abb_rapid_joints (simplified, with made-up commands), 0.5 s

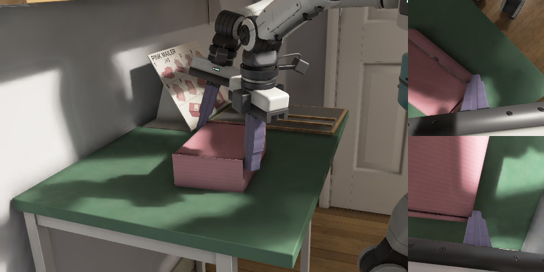R joints 87 29 -96 83 -105 69 -23, 598 -126 865, 31 6 -95, 94 -15 30, 0. L joints 108 31 -122 101 -79 57 -83, 472 120 863, 7 -11 -99, -54 83 -13, 0. Torso joints 343. Camera 481 904 1200, 10 -94 -33, -99 -9 -5
T_ROB_R: MoveAbsJ [87.2,28.7,-96.3,83.5,-105.3,69.5,-23.5], v10, fine, tool0;
T_ROB_R: g_MoveTo 0.0;
T_ROB_L: MoveAbsJ [107.8,30.8,-122.4,101.4,-79.2,57.4,-82.7], v10, fine, tool0;
T_ROB_L: g_MoveTo 0.0;
Set_torso [343.4];

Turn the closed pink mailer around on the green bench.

T_ROB_R: MoveAbsJ [86.3,37.2,-94.4,103.0,-103.6,76.3,6.4], v300, fine, tool0;
T_ROB_L: MoveAbsJ [101.9,24.7,-118.7,79.3,-75.6,59.3,-96.9], v200, fine, tool0;
